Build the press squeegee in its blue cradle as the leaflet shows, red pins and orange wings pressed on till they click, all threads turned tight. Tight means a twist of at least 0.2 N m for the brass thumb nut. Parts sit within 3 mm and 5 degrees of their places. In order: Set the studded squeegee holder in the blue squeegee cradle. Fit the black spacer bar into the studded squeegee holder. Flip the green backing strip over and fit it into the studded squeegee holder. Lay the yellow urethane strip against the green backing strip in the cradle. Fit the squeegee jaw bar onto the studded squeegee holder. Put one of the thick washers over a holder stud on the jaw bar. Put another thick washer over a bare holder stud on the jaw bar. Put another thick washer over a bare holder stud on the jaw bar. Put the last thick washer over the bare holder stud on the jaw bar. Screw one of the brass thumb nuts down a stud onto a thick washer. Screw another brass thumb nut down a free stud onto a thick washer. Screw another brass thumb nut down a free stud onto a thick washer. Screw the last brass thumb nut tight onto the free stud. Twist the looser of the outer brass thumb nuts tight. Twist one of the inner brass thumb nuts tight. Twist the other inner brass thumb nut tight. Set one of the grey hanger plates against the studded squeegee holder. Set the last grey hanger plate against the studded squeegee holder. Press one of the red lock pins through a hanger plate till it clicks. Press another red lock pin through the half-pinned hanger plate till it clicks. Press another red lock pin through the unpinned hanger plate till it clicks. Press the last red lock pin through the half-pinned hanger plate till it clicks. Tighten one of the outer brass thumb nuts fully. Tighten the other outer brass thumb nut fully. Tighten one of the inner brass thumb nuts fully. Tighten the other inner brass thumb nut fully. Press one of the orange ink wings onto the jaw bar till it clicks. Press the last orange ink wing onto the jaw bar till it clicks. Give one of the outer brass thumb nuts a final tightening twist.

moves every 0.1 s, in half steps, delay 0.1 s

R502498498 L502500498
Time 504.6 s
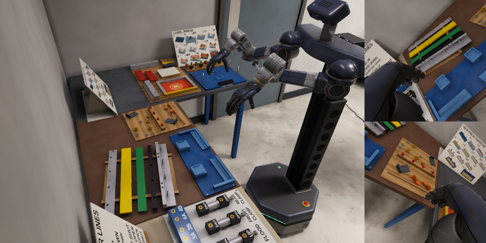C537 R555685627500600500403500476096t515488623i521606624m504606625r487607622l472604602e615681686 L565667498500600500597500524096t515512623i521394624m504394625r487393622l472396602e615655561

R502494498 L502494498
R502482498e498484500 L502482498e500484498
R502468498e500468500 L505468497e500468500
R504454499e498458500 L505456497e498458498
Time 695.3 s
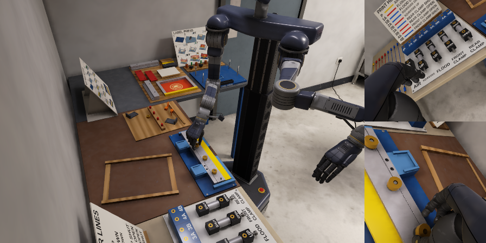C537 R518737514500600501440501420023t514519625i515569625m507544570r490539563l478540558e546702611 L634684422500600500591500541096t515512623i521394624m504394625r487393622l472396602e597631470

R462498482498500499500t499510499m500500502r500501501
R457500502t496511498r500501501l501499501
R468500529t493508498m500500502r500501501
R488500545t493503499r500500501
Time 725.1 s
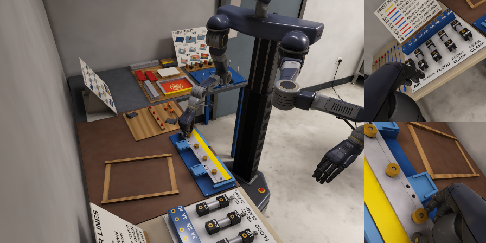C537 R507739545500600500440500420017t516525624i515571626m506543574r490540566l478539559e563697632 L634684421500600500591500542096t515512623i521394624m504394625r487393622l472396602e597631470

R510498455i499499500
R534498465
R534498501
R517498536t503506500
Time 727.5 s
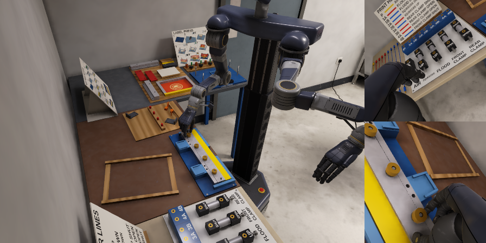C537 R507739546500600500440500420017t515525625i515571626m506543574r490540566l478539559e563697633 L634684421500600500591500542096t515512623i521394624m504394625r487393622l472396602e597631470

Ri500499500
hold
R500498500
R499490502
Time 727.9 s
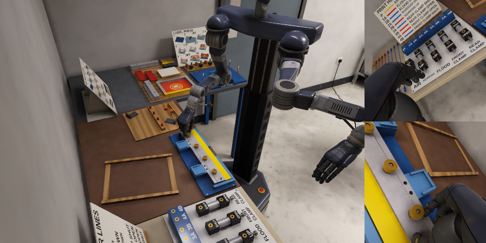C537 R507739546500600500440500420017t515524624i515570626m506543574r490540566l478539559e563697633 L634684421500600500591500541096t515512623i521394624m504394625r487393622l472396602e597631470

R499482504
R499478504
R499480502
hold
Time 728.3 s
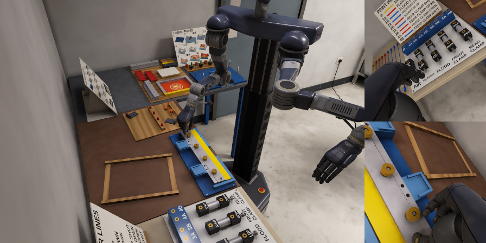C537 R506735546500600500440500420017t515524624i515570626m506543574r490540566l478539559e563697633 L634684421500600500591500541096t515512623i521394624m504394625r487393622l472396602e597631470

R501496503
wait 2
R499500502
hold
Rt500499500i500501500m500500501
Rt499492502i501510502m499501512
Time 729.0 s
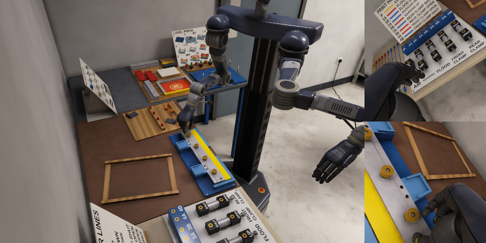C537 R506735546500600500440500420017t515524624i515570626m506543574r490540566l478539559e563697632 L634684421500600500591500541096t515512623i521394624m504394625r487393622l472396602e597631470

Rt499479502i502522501m498512533
Rt500470499i505528499m498542547
Rt501472497i504524497m500555538
Ri506515497m502547518
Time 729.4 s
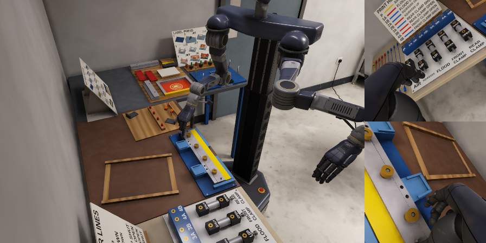C537 R506735546500600500440500420066t515500626i518595627m504566618r490540566l478539559e563697632 L634684421500600500591500541096t515512623i521394624m504394625r487393622l472396602e597631470

Rt500492498m502528502
hold
hold
hold
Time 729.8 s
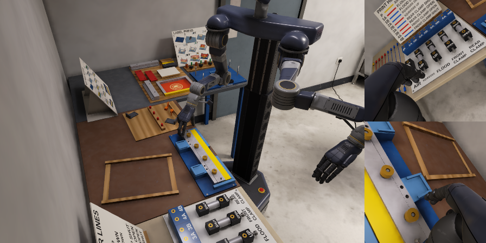C537 R506735546500600500440500420096t515488623i523604625m506605625r490540566l478539559e563697632 L634684421500600500591500541096t515512623i521394624m504394625r487393622l472396602e597631470

R502496501500488500500t500508501i501492500m500491500
R503492499500476500500t500512501i501488500m500488500
R502490494500466500500t500514501i500489500m500488500
R505490491500454500500t500513500i500489500m500488500
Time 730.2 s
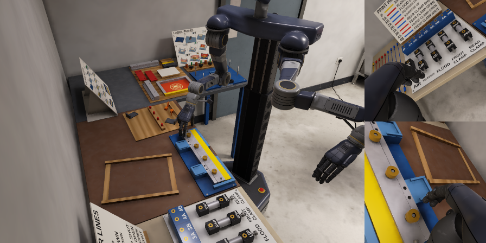C537 R507734546500600500450500413083t515497624i524594625m506596625r490540566l478539559e562697632 L634684421500600500591500541096t515512623i521394624m504394625r487393622l472396602e597631470

R505492491498446499500t500513500i500487500m500488500
R505494491498444499500t500513500i500488500m500488500
R505496491500448500500t500512500i500488500m500488500
R505498493500454500500t500511500i500490500m500488500
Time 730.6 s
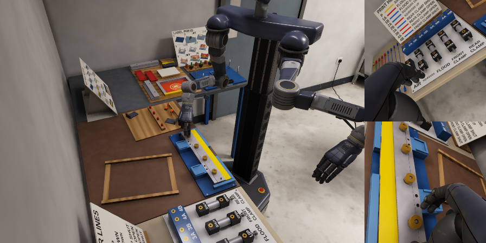C537 R508732543500600500488500401053t515513624i524580625m506582625r490540566l478539559e558700626 L634684421500600500591500541096t515512623i521394624m504394625r487393622l472396602e597631470

R504504495500466500500t500508500i500495500m500495500
R503510499500480500500t500502500i500496500m500495500
R499506502498490499500t500502500
R499502504t501510498i499493499m500493499r500500499
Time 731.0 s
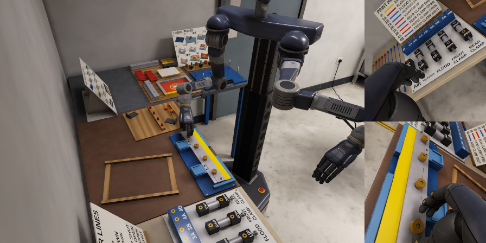C537 R509733542500600500510500401036t515521624i524572625m506573625r490540566l478539559e555701620 L634684421500600500591500541096t515512623i521394624m504394625r487393622l472396602e597631470

Rt500502500i500499500m500499500r499500500
R501500503i500501500
hold
Rl501500501
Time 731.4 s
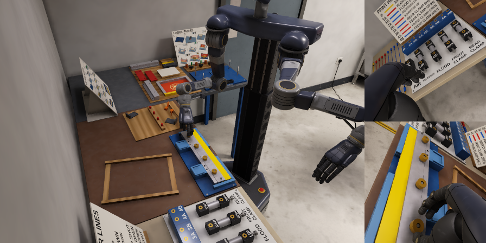C537 R509733542501600499511499401031t515524624i523570625m506570625r490540566l478539559e555701620 L634684421500600500591500542096t515512623i521394624m504394625r487393622l472396602e597631470

R499500504r501500500
hold
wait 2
R499510504502500501500
R499520504
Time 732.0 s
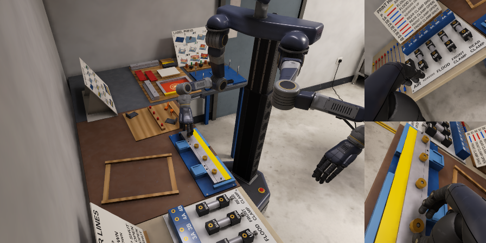C537 R509733542501600500511499401032t515523624i524571625m506571625r491540566l479539560e555701620 L634684421500600500591500541096t515512623i521394624m504394625r487393622l472396602e597631470

R499522502
R497520501499500502500
R499512504
hold
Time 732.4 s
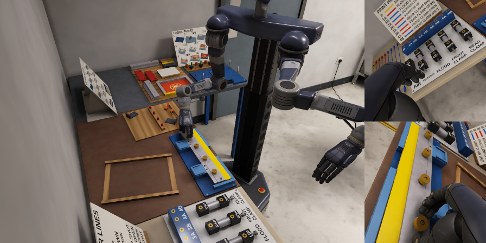C537 R508738542500600500511500401032t515523624i524571625m506571625r491540566l479539560e555701621 L634684421500600500591500541096t515512623i521394624m504394625r487393622l472396602e597631470

hold
Rt500504500i500496500m500496500
R499500502t500505500i500495500m500495500
Rt500505500i500495500m500495500
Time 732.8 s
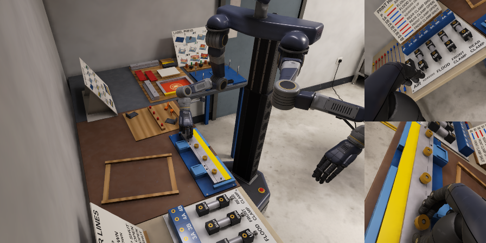C537 R508739542499600500511500401029t515525624i524569625m506569625r491540566l479539560e555701621 L634684421500600500591500541096t515512623i521394624m504394625r487393622l472396602e597631470

Rt500504500m500495500
Rt500504500i500501500m500495500
Rt500504500i500501500m501500500
Rt500504500
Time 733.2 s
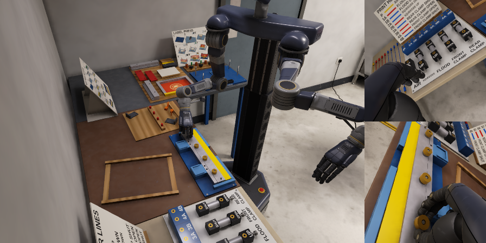C537 R508739542499600500511500401021t515530624i524567626m506564626r491540566l479539560e555701621 L634684421500600500591500541096t515512623i521394624m504394625r487393622l472396602e597631470

Rt500505498i500496499m500496498
Rt501516494i499489497m499488495r499500498l500500498
Rt502522491i498486496m499485494r500500497l500500497
R501498503500502500500l501500497
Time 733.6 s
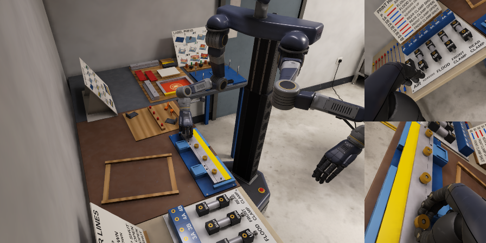C537 R508739542499600500511500401017t515533624i524566625m506564625r490540565l479539559e555701621 L634684421500600500591500541096t515512623i521394624m504394625r487393622l472396602e597631470

R499498502500516500500i498489497r500500497l501500497
R499498502500530500500m500488496r500500497
R501498503500536500500l500500498
R501498503500536500500r500500497l500500498
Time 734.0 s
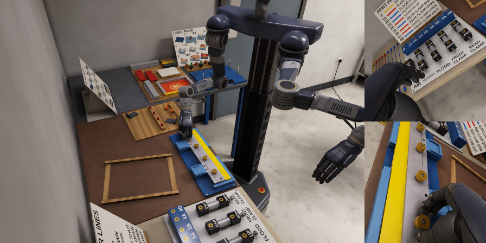C537 R508739542500600501496501400016t515533624i524565625m506563625r490540561l479539555e557700623 L634684421500600500591500541096t515512623i521394624m504394625r487393622l472396602e597631470

R501498503500536500500
R499498504499538502500m499488495r500501497l500501498
R499498504499538502500
R501498503500536500500
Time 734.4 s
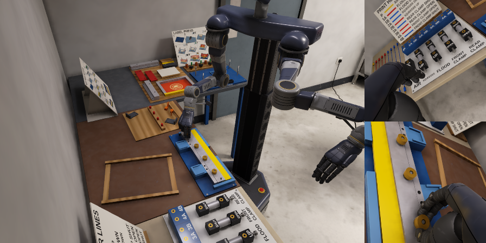C537 R508739542499600501468501405016t514533624i524565625m506563625r491540558l479540553e559699628 L634684421500600500591500541096t515512623i521394624m504394625r487393622l472396602e597631470

R499498502500536500500t504521493r499501498l500501499
R499498502498536499500t506524491i498488496m500487494
R499498502498538499500t507527488i498486495m500486493r499501499l500501499
R501498503500538500500t507524490i498488496m499488494r500502499l500501499
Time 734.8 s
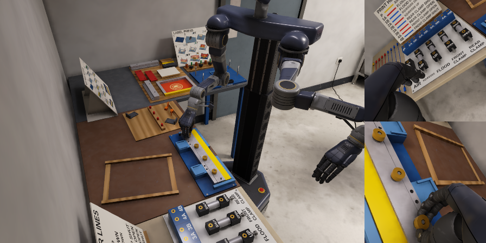C537 R508739542500600500444500417015t513533624i524564625m506562625r490541556l478541552e561698631 L634684421500600500591500541096t515512623i521394624m504394625r487393622l472396602e597631470

R501498503500536500500t507528489i497487496m499486494
R501498503500534500500t508530487i497486495m499485493
R499498502500522500500
hold
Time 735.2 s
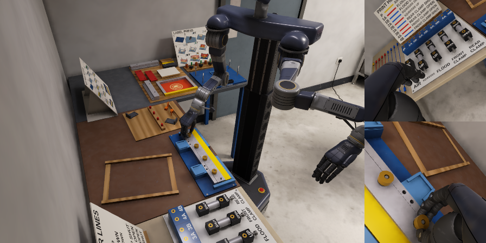C537 R508739542499600501425500434015t512533624i524564625m507562625r490543556l478542551e560698631 L634684421500600500591500541096t515512623i521394624m504394625r487393622l472396602e597631470

Rt510530486
hold
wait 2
R499498502500516500500
R499498502500528500500t511530486i497486495m498484492
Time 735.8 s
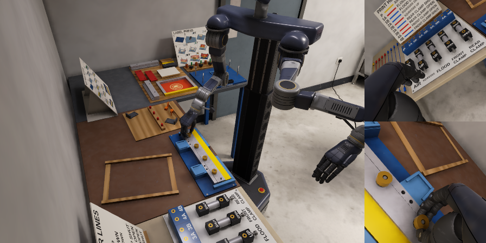C537 R508739542500600501424500435015t512533623i524564625m507562625r490543556l478542551e560698630 L634684421500600500591500541096t515512623i521394624m504394625r487393622l472396602e597631470

R499498502499532502500
R499498502499534502500
R499498502500532500500
R500498500498528499500t512531486i498485495m500487494
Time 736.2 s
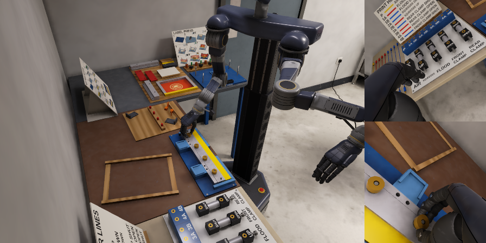C537 R508739542499600501411499454014t513533623i524564625m505560624r490543556l478542551e558699628 L634684421500600500591500541096t515512623i521394624m504394625r487393622l472396602e597631470

R501498498498516499500i497484494m501492496
R501498498500506500500
hold
hold
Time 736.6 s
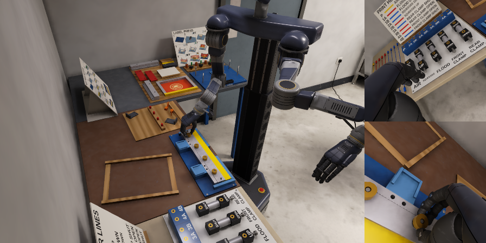C537 R508739542499600500406499465012t513534623i524564625m506558623r490543556l478542551e556700627 L634684422500600500591500541096t515512623i521394624m504394625r487393622l472396602e597631470

R501498498500514500500
R501498498498528499500
R501498498498532499500t513530486i497483494
R499498497500532500500
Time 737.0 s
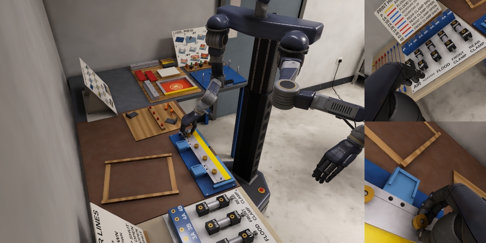C537 R508739542499600500403499475012t512534623i524565625m506558623r490543556l478542551e555700625 L634684422500600500591500541096t515512623i521394624m504394625r487393622l472396602e597631470

R499498497500532500500t515530486
R499498497500528500500
R499498497500518500500
Rt516531485i497482493m499493497
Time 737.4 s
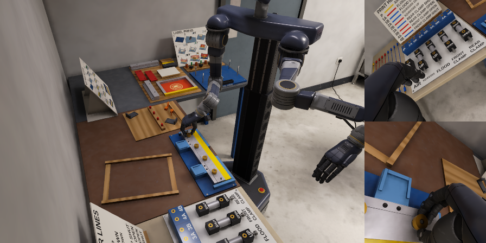C537 R508739543499600501400499497012t511534623i524564625m506557623r490543556l478542551e551701620 L634684422500600500591500541096t515512623i521394624m504394625r487393622l472396602e597631470

Rm499495498
Rm500496499
R498496493498502499500m500499500
R498496493498512499500
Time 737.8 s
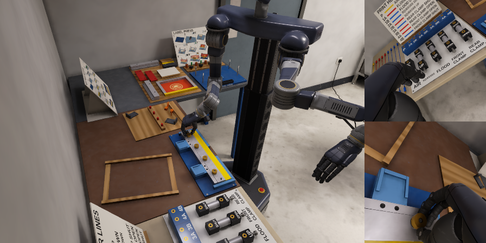C537 R509739543499600501400499500009t513535623i523565625m505553622r490543556l478542551e550701619 L634684422500600500591500541096t515512623i521394624m504394625r487393622l472396602e597631470

R498498493498524499500
R496498492497532501500
R496496492497532501500
R496496492498530499500
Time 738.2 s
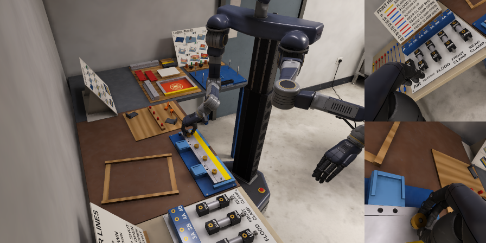C537 R509739543500600501401499516008t512536623i524564625m505554622r490543556l478542551e547702615 L634684422500600500591500541096t515512623i521394624m504394625r487393622l472396602e597631470

R496496494498528499500t518529485i497481492
R496496494500518500500
hold
R494496494t509528488i497483495m500491496
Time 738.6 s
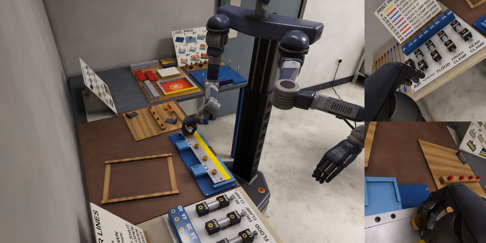C537 R509739543500600501406499534006t510537622i524564624m505554622r490543556l478542551e544702610 L634684422500600500591500541096t515512623i521394624m504394625r487393622l472396602e597631470

R494496494497500501500
hold
R499500502500500500500t512525489i498481494m500493497
hold
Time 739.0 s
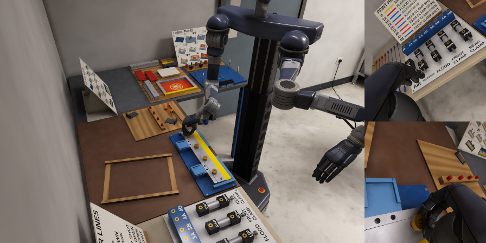C537 R509739543499600501406499534000t506542621i523563625m505550621r490543556l478542551e544702610 L634684422500600500591500542096t515512623i521394624m504394625r487393622l472396602e597631470

Rt512525489i497481494m500493497
R501500498
R499500502500500500500t512526488i495481493m499492496
Rt512526488i495480493
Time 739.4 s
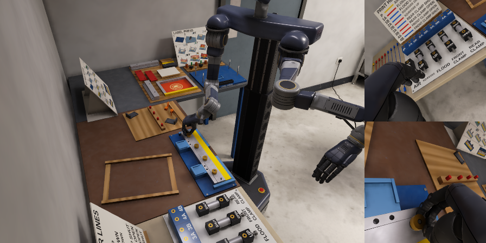C537 R509739543499600502406498535000t506543621i526562626m507550622r490543556l478542551e544702610 L634684422500600500591500541096t515512623i521394624m504394625r487393622l472396602e597631470

Rt512526487
hold
Rt513525487
R501500503500500500500m498490494
Rt513524486m498490494
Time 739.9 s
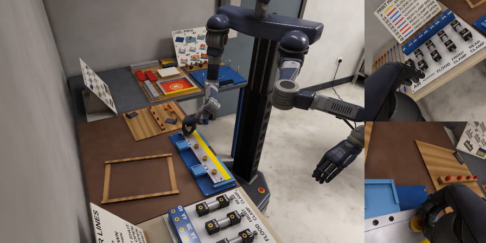C537 R508739543498600502406498535000t505543621i525560626m507552623r490543556l478542551e544702610 L634684421500600500591500541096t515512623i521394624m504394625r487393622l472396602e597631470

hold
Rt513523487m501491495
Rt513522487
R504500501t512512493i497488495m502495497r500499501l500499501
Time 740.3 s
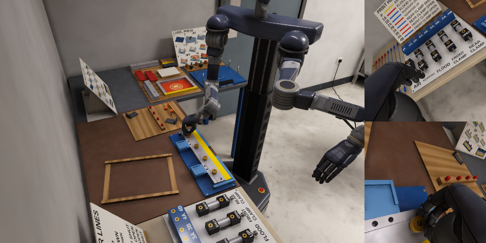C537 R508739543497600501407497536000t505545619i525558625m504554624r490543556l478542551e544702610 L634684421500600500591500541096t515512623i521394624m504394625r487393622l472396602e597631470

Rt508489502i499502499m502507501r500498504l500500503
Rt507471505i500513500m500519502r500498508l501498507
Rt506467506i501516501m501520503r500499505l501498505
Rt507465507i500514501m500514501l500499503
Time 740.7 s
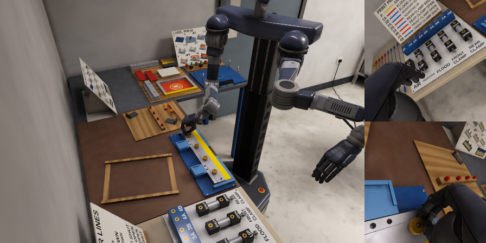C537 R508739544498600502407497536000t510546616i524560624m506562626r490541560l478541554e544702610 L633684422500600500591500541096t515512623i521394624m504394625r487393622l472396602e597631470

Rt509465508i499506501m501504500r500500502l500500502
Rt512468507i499501500
Rt503495502m500498500r500500502
Rt498509500m500498499r500500502l501500501
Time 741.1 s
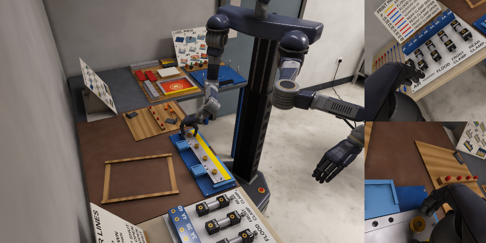C537 R508739543498600501406497535050t518509624i524573626m506575627r490541564l478540558e544702610 L634684421500600500591500542096t515512623i521394624m504394625r487393622l472396602e597631470

Rt496512499
Rt497509499m500499499l500499501
hold
hold
